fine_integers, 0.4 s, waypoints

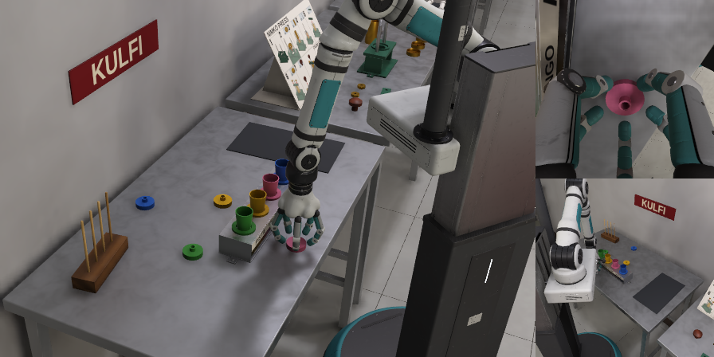R 105 428 31, 0 0 -100, -100 -9 0, 57, tips 0 -36 147, 34 -11 147, 22 30 147, -21 30 147, -35 -12 147. Base. Camera -1091 1148 1123, 74 -39 -55, -44 -90 4
10499,42780,3084,23169,-21168,29,5687,0,-3596,14697,3443,-1093,14699,2172,2968,14692,-2146,2962,14657,-3489,-1154,14657,0,0,0

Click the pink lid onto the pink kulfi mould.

10529,42805,1596,23185,-21191,0,3393,0,-2669,14458,2346,-779,14359,1528,2067,14358,-1517,2120,14369,-2541,-826,14368,-3,11,-1
